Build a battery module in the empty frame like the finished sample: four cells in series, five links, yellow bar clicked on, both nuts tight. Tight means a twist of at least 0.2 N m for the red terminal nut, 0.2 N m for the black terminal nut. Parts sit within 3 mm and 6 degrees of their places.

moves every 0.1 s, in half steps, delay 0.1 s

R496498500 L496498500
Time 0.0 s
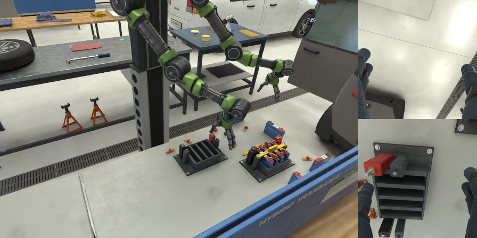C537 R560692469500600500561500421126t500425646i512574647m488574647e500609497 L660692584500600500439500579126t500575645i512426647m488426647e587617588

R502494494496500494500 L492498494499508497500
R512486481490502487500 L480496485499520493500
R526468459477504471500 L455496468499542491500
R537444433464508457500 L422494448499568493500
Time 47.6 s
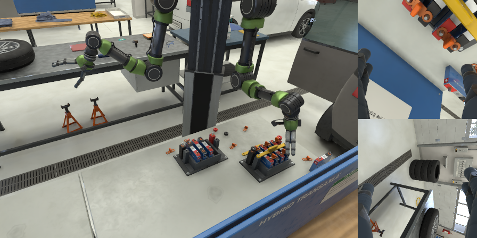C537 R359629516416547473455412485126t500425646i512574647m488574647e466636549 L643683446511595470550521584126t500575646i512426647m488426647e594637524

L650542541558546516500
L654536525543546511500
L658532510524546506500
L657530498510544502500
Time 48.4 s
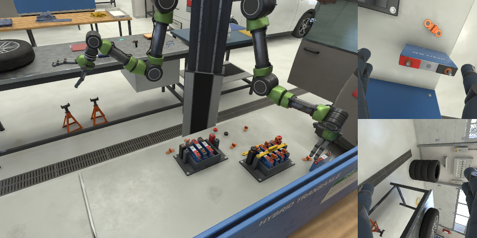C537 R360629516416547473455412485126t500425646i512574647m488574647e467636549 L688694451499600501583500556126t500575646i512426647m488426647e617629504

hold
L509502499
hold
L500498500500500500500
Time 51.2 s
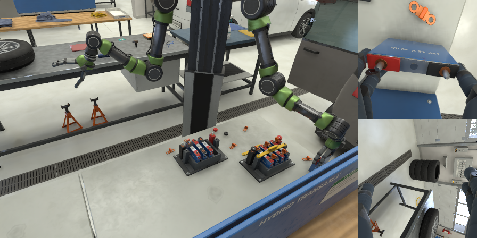C537 R360629516416547473455412485126t500425646i512574647m488574647e467636549 L693706450500600500586500551105t500562648i512430646m488449651e620627501

L498496504
L491484505499502502500
L478466506499506502500
L456432508499514502500
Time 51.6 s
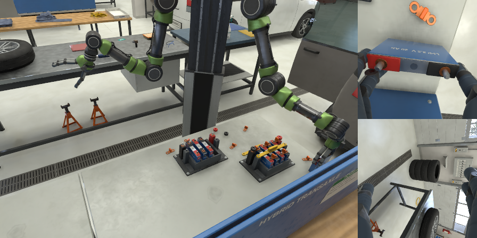C537 R360629516416547473455412485126t500425646i512574647m488574647e467636549 L692706450500600500586500551105t500562648i512430646m488449650e619628502

L432404513500522500500
L409382516500528500500
L396376520500532500500
L390376519499534502500i500528504
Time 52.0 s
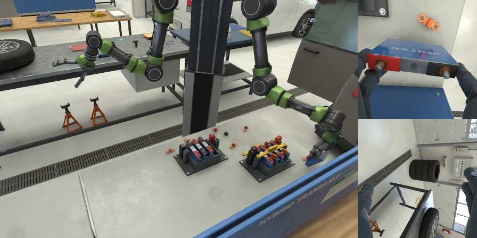C537 R360629516416547473455412485126t500425646i512574647m488574647e467636549 L682692451500600500592500540105t500562648i512430646m488449650e608634511

L385382521499536502500
L376394522499538502500
L369410523499540502500
L357432525499544502500
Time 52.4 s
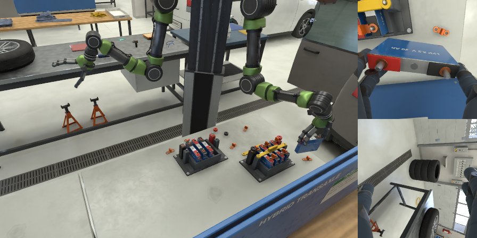C537 R360629516416547473455412485126t500425646i512574647m488574647e467636549 L664674454500600500598500522106t500562647i512430646m488449650e597637522

L350454526499546502500
L344474526499550502500
L341486527499550502500
L341494527499550502500
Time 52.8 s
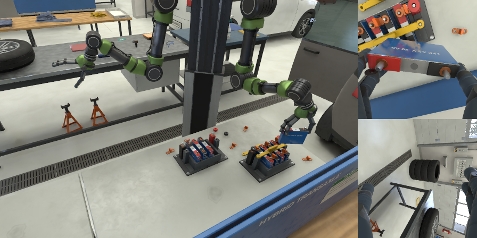C537 R359629516416547473455412485126t500425646i512574647m488574647e467636549 L640667458500600499600500496106t500562647i512431646m488449650e589637536

L341496527499550502500
L341498527499550502500
L341498527501550503500
L341500527501550503500
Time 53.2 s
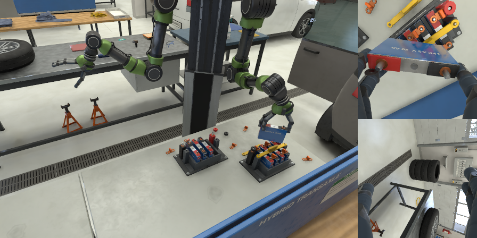C537 R359629516416547473455412485126t500425646i512574647m488574647e467636549 L615666461500600499595499469106t500562647i512431646m488449650e590635551

L341500527501550503500
L342502525498550504500
L340504526498550504500
L340508526498550504500
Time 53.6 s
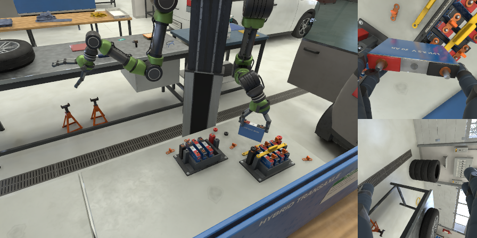C537 R359629516416547473455412485126t500425646i512574647m488574647e467636549 L590667465500600499584500445106t500562647i512431646m488449650e599634555

L341514527499550502500
L344526526499548502500
L351542525501546503500
L374572521501538503500t500486501
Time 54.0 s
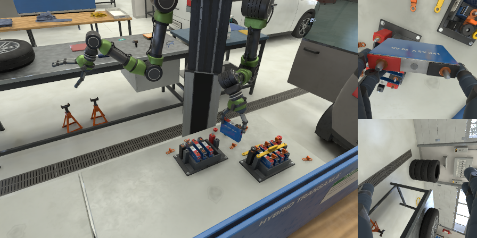C537 R359629516416547473455412485126t500425646i512574647m488574647e467636549 L565669468500600499566499425106t500562647i512431646m488449650e605635548

L404598516501530503500
L437600511499520502500
L464582509
L482552506498506504500
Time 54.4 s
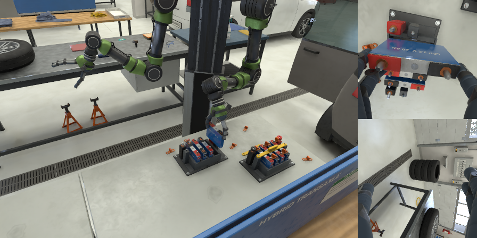C537 R359629516416547473455412485126t500425646i512574647m488574647e467636549 L550683471500600499553499415106t500563646i512431647m488449650e605635543

hold
hold
hold
hold
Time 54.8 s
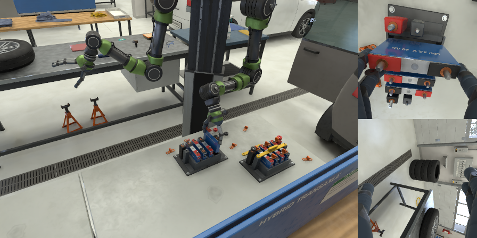C537 R359629516416547473455412485126t500425646i512574647m488574647e467636549 L548688471498600499552500414106t500563646i512431647m488449650e606635543

hold
L501498503503500499500
L500502504
L500508504504500500500
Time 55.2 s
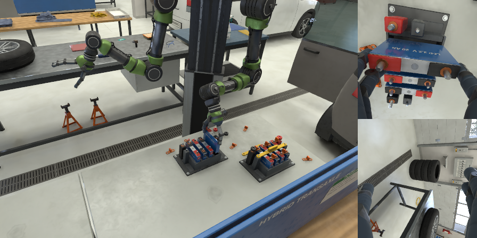C537 R359629516416547473455412485126t500425646i512574647m488574647e467636549 L548689471498600499552500414106t500563646i512431647m488449650e605635543

L502516505
L503524503
L503532503500500500500
L502542501
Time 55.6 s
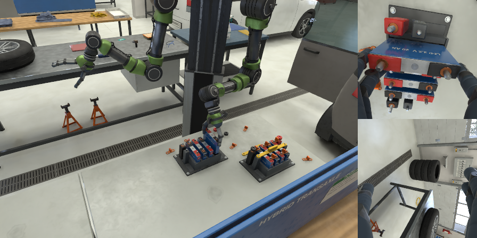C537 R359629516416547473455412485126t500425646i512574647m488574647e467636549 L548693472498600501552502414106t500563646i512431647m488449650e605635543

L502550501
L502550501
L501546503
L501530503
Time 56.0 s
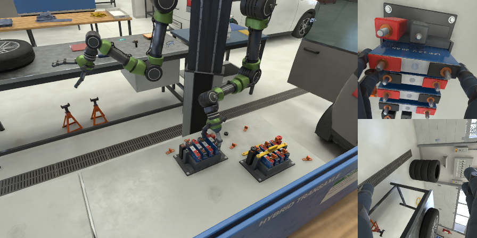C537 R359629516416547473455412485126t500425646i512574647m488574647e467636549 L548701471499600501552501414106t500563646i512431647m488449650e605635543

hold
hold
Li500528504
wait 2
L504498502t500493501i500514503
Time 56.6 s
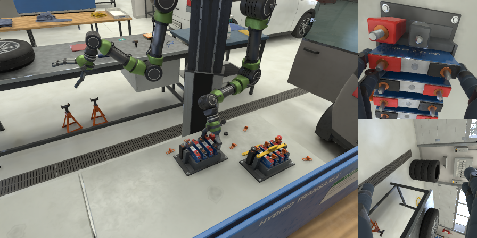C537 R359629516416547473455412485126t500425646i512574647m488574647e467636549 L548703471498600501552501414107t500564646i512430646m488449650e604636543

Lt500499500i500500501
L502496501t500501500i500498500m500498500
L501494503t500502500i500498500m500497500
L501486503t500504500i500498500m500495500
L503478503t500509500i500497500m500487500
L504472502t500508500i500498500m500482498
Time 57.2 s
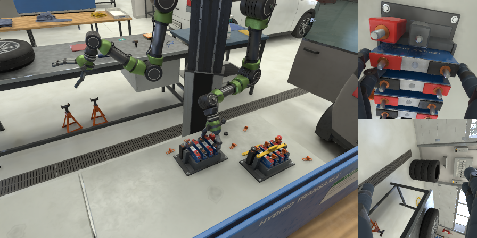C537 R359629516416547473455412485126t500425646i512574647m488574647e467636549 L548701472499600501552501414118t500569646i512427646m488442650e605635543

L502470501t500506500
L502478501m500491498
Lm500496498
hold
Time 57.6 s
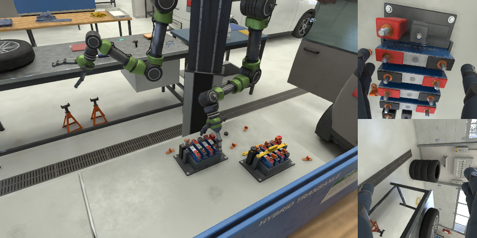C537 R359629516416547473455412485126t500425646i512574647m488574647e467636549 L548698471498600501552501414126t500575646i512426646m488427648e605635543

Lm500499499
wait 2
L512484503500492500500t500492500i500509501m500508500
L525468502500482500500t500488500i500513501m500511500
L555446499500462500500t500490499i500512500m500511499
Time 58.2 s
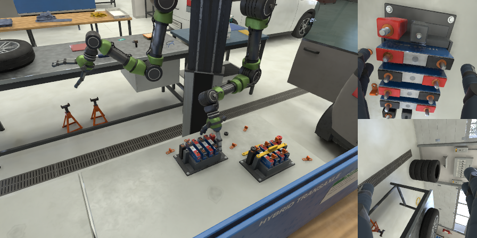C537 R359629516416547473455412485126t500425646i512574647m488574647e467636549 L549697471498600501553501415123t500571647i512431647m488432647e605635543

L580434496501442498500t500491499i500510499m500510499
L604440496501422498500t500490499i500510499m500511499
L619454495502410496500t500489500i500511500m500512500
L628470495500404496500t500488500i500512500m500513500
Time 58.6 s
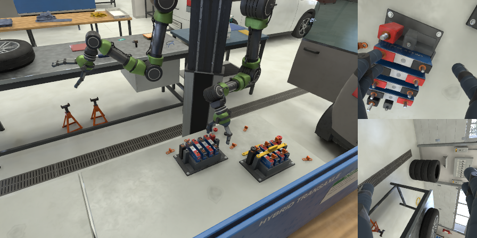C537 R359629516416547473455412485126t500425646i512574647m488574647e467636549 L561688471498600500577501436095t500557646i512445646m488446646e605635547

L629482493499402497500t500488500i500512500m500513500
L628488488494402500500t500488500i500512500m500512500
L625490481488402504500t500488500i500512500m500512500
L624492474481404505500t500488500i500512500m500512500
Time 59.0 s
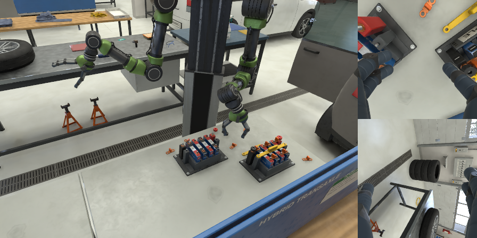C537 R359629516416547473455412485126t500425646i512574647m488574647e467636549 L581684469499600499599501484066t500543646i512459647m488460646e600635551

L624492467474404504500t500488500i500512500m500512500
L628490464470406505500t500488500i500512500m500512500
L632490464468406504500t500488500i500512500m500512500
L636488464468406504500t500493500i500505500m500503500
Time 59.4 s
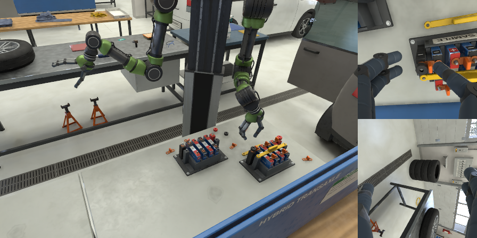C537 R359629516416547473455412485126t500425646i512574647m488574647e467636549 L600683464499599485594506534038t500528646i512473647m488474646e592635551

L638488466468408504500t500494498i500504499m500504499
L640490470471410503500t500497500i500503500m500503500
L643494475471410503500t500496499i500503499m500503499
L643502479474412504500t500490497i500508498m500507498
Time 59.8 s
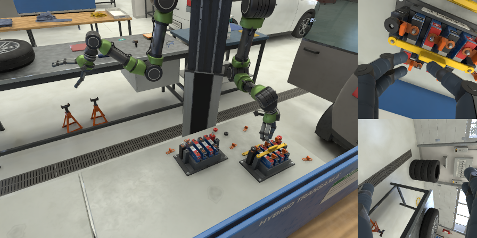C537 R359629516416547473455412485126t500425646i512574647m488574647e466636549 L621681458508595470566518573025t500521645i512479646m488480646e588636545

L642512486478412506500t500499500i500501500m500500501
L639526493482412508500t500495498i500505499m500505499
L637540499485414511500t500503502i500500501m500500501
L635552504486414512500t500497499i500502499m500503499
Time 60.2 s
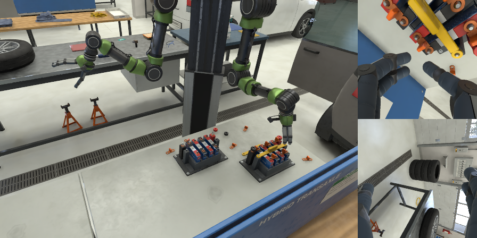C537 R359629516416547473455412485126t500425646i512574647m488574647e466636549 L644683455521591465524530592016t500516644i512483645m488483646e590637533

L631560507489414515500t500504502i500498501m500498501
L627566512490414518500t500495499i500504499m500504499
L622572514493414521500t500503501i500497501m500498501
L616576518498412525500t500502501i500499501m500499501
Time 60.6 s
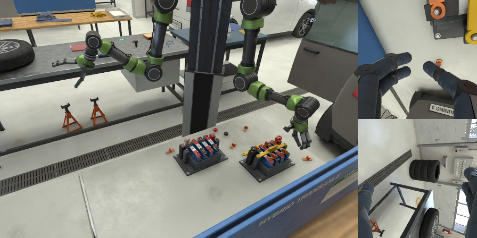C537 R359629516416547473455412485126t500425646i512574647m488574647e466636549 L665693456528592471477536591014t500515644i512485645m488485646e600636521

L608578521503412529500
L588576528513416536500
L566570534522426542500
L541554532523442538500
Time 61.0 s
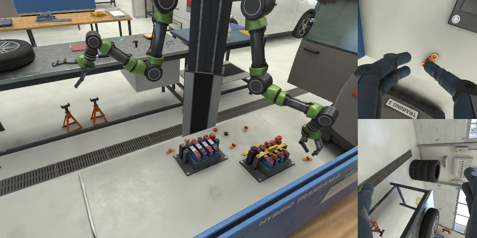C537 R360629516416547473455412485126t500425646i512574647m488574647e467636549 L681706460522596486433526570019t500518645i512483647m488483647e618630509

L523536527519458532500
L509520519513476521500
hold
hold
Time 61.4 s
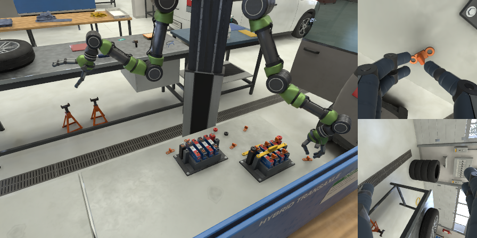C537 R360629516416547473455412485126t500425646i512574647m488574647e467636549 L685712464508600499416507554019t500518645i512483647m488483647e631623502

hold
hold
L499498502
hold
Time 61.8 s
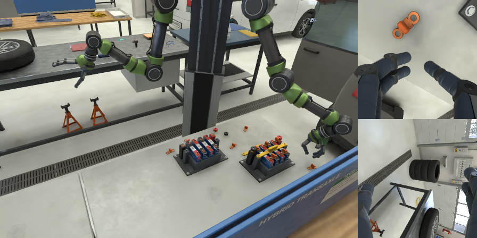C537 R360629516416547473455412485126t500425646i512574647m488574647e467636549 L685713464507600500416506554019t500518645i512483647m488483647e631623502

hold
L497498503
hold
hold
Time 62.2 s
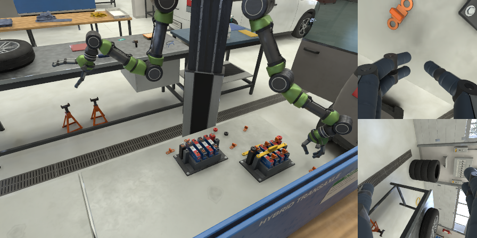C537 R360629516416547473455412485126t500425646i512574647m488574647e467636549 L684712464507600500416506554019t500518645i512483647m488483647e631623502

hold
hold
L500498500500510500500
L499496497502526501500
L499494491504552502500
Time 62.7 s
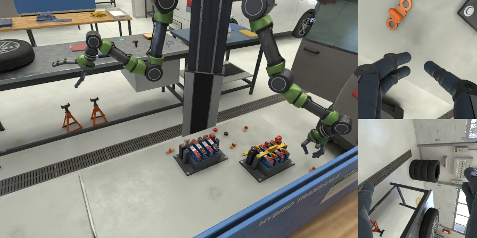C537 R360629516416547473455412485126t500425646i512574647m488574647e467636549 L684712464507600500417506556019t500518645i512483647m488483647e631623502

L499492487503574503500
L499490482503592503500
L500490480505600504500
L500490480505604504500
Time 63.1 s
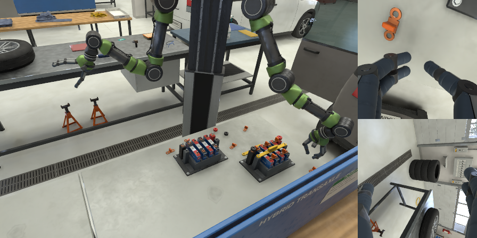C537 R360629516416547473455412485126t500425646i512574647m488574647e467636549 L684711462505600499445504583019t500518645i512483647m488483647e629623498

L500490480503606503500
L500490480503606503500
L500490480501608503500
L499492482501608503500
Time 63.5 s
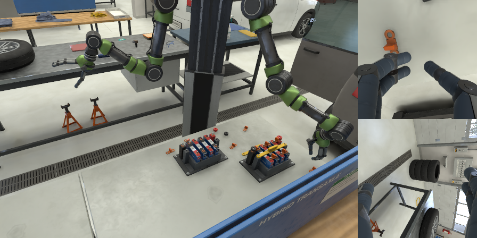C537 R360629516416547473455412485126t500425646i512574647m488574647e467636549 L684710458502600499499501600019t500518645i512483647m488483647e625625498

L500494480501608503500
L499496482501606503500
L500498480499606502500
L500498480497606501500
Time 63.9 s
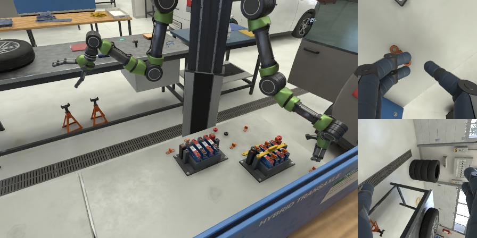C537 R360629516416547473455412485126t500425646i512574647m488574647e467636549 L684709455499600498555502584019t500518645i512483647m488483647e618628502

L500498480497608503500
L500498480495608502500
L500500480495608502500
L501506481493604501500
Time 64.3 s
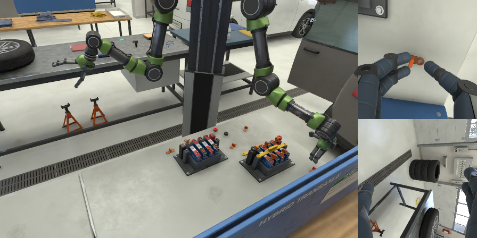C537 R360629516416547473455412485126t500425646i512574647m488574647e467636549 L684709451496600498592505539019t500518645i512483647m488483647e613632507

L501512483494600500500
L502514486494582500500
L502514490496560498500
L502508494496536498500
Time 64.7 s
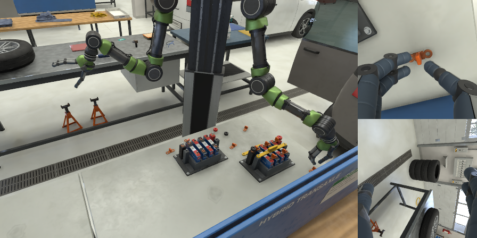C537 R360629516416547473455412485126t500425646i512574647m488574647e467636549 L684711448494600498599506488019t500518645i512483647m488483647e611633511

hold
hold
hold
hold
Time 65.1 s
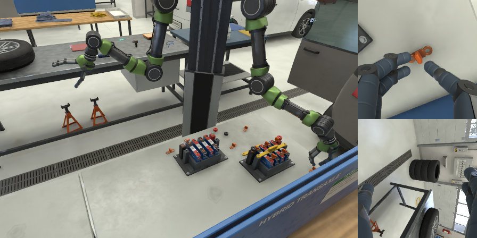C537 R360629516416547473455412485126t500425646i512574647m488574647e467636549 L684712447494600497597505477019t500518645i512483647m488483647e611633511

hold
L499514502501500503500
L499528502501502503500
L502540501
L502542501
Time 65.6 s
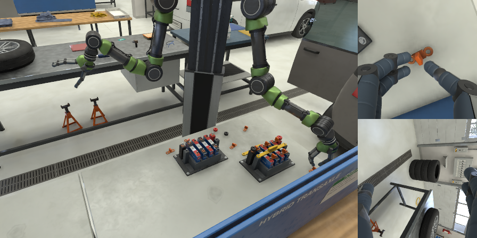C537 R359629516416547473455412485126t500425646i512574647m488574647e467636549 L684715447493600498597506476019t500518645i512483647m488483647e612632510

L501532503
hold
L499506502
Lt500496500i500504500m500504500
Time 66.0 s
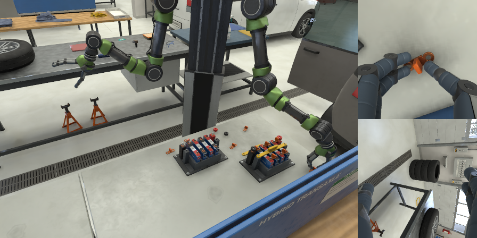C537 R360629516416547473455412485126t500425646i512574647m488574647e467636549 L684720447493600498597506476019t500518645i512483647m488483647e614632509

Lt500495500i500505500m500505500
Lt500495500i500505500m500505500
Lt500495500i500505500m500505500
Lt500495500i500505500m500505500
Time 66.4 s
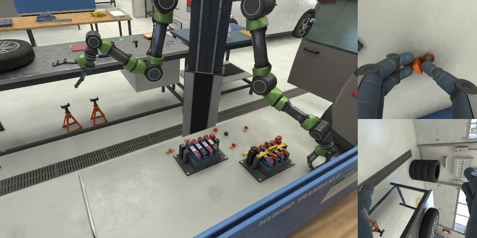C537 R360629516416547473455412485126t500425646i512574647m488574647e467636549 L684720447493600498597506476009t500514645i512487647m488487647e614632509

Lt500495500i500505500m500506500
Lt500495500i500505500m500506500
Lt500500499i500505500m500501500
Lt500497498i500501499m500504498
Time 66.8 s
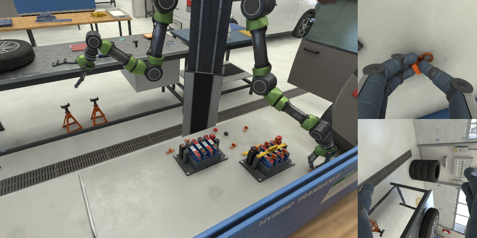C537 R360629516416547473455412485126t500425646i512574647m488574647e467636549 L684720447493600498597506476001t500510646i512493647m488491648e614632509

Lt500495497i500501498m500505497
Lt500495498
Li500501499
Li500501500
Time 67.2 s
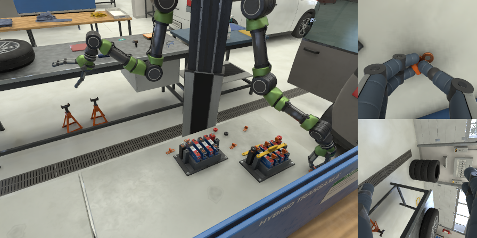C537 R360629516416547473455412485126t500425646i512574647m488574647e467636549 L684720447493600498597506476000t500509645i512494645m488491647e614632509

Lt500496499m500505498
hold
hold
hold
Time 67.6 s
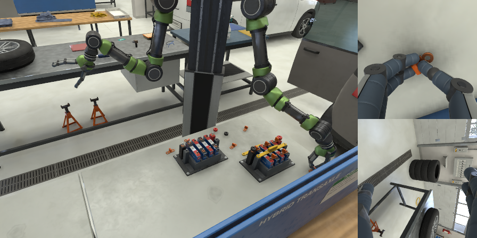C537 R360629516416547473455412485126t500425646i512574647m488574647e467636549 L684720447493600498597506476000t500509645i512494646m488491647e614632509

L490484502500492500500
L475466503500484500500
L449438503503468499500
L422416504504454500500
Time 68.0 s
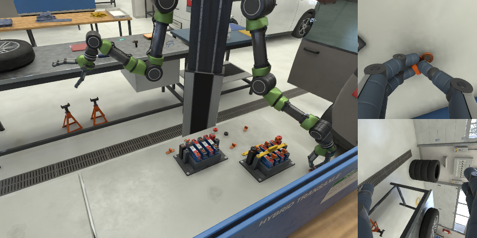C537 R360629516416547473455412485126t500425646i512574647m488574647e467636549 L682717447493600498598506481000t500509645i512494646m488491647e610633511

L401398504504440500500
L387392505505432498500
L380392506505428498500
L378394506505424498500
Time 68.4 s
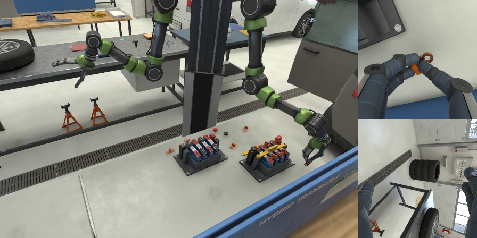C537 R359629516416547473455412485126t500425646i512574647m488574647e467636549 L667702447495600498599505512000t500509645i512494646m488491647e601635516

L376400500498422499500
L377406488488418497500
L385422469467420495500
L393436451446422495500
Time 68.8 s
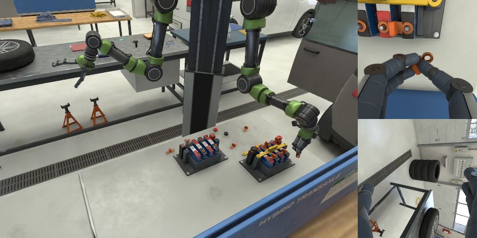C537 R359629516416547473455412485126t500425646i512574647m488574647e467636549 L648686446499600493585505552000t500509645i512494646m488491647e596636519

L390452441433424500500
L383460438428424511500
L371468446433424526500
L361474455440424540500
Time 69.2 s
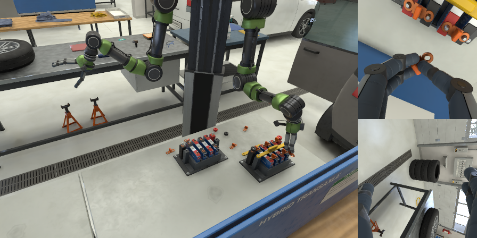C537 R359629516416547473455412485126t500425646i512574647m488574647e467636549 L630678436509592461558527577000t500509645i512494646m488491647e592637527

L351482468453426550500
L345488481465428557500
L343496493480430563500
L341500501492432566500
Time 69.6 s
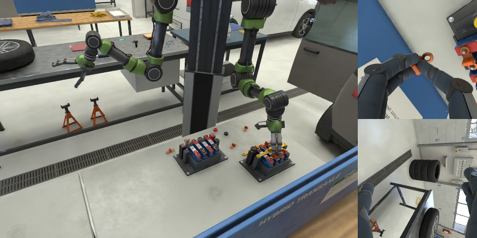C537 R359629516416547473455412485126t500425646i512574647m488574647e467636549 L607675430508581441514557581000t500509645i512494646m488491647e591637533

L340508509505434567500
L341512518514434566500
L345520529528432562500
L349524541542430554500
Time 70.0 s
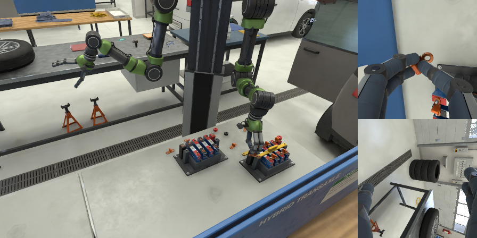C537 R359629516416547473455412485126t500425646i512574647m488574647e467636549 L582676431502583444465553577000t500509645i512494646m488491647e591637533

L356528555556426543500
L364530567567424532500
L375528576573424517500
L383524577573422507500
